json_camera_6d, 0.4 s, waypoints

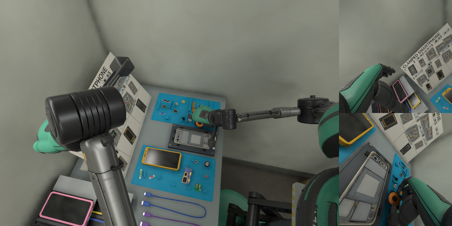R 142 43 865, 17 26 95, -88 -40 26, 20, tips 17 22 106, 17 70 108, 7 43 69, -10 40 61, -21 39 55. L -178 66 394, 1 55 83, 94 29 -20, 96, tips 15 12 123, 21 -106 124, 4 -106 125, -13 -107 122, -28 -104 102. Base. Camera 1617, -1 -55 -84
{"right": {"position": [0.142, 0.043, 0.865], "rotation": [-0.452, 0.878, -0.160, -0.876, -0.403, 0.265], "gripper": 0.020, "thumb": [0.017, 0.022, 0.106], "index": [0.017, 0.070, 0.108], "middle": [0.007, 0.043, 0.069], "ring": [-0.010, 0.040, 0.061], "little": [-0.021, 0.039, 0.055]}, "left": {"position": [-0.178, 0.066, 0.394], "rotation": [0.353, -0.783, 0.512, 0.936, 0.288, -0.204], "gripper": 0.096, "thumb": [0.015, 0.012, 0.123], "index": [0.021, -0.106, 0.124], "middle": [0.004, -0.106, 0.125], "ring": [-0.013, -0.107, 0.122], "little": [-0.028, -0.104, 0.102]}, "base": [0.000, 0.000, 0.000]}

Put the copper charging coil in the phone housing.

{"right": {"position": [0.129, 0.064, 0.827], "rotation": [-0.351, 0.849, -0.396, -0.935, -0.294, 0.198], "gripper": 0.006, "thumb": [0.016, 0.023, 0.106], "index": [0.018, 0.066, 0.106], "middle": [0.007, 0.044, 0.066], "ring": [-0.010, 0.041, 0.058], "little": [-0.021, 0.040, 0.053]}, "left": {"position": [-0.178, 0.065, 0.394], "rotation": [0.353, -0.784, 0.512, 0.936, 0.290, -0.201], "gripper": 0.096, "thumb": [0.015, 0.012, 0.123], "index": [0.021, -0.106, 0.124], "middle": [0.004, -0.106, 0.125], "ring": [-0.013, -0.107, 0.122], "little": [-0.028, -0.104, 0.102]}, "base": [0.001, 0.000, 0.001]}
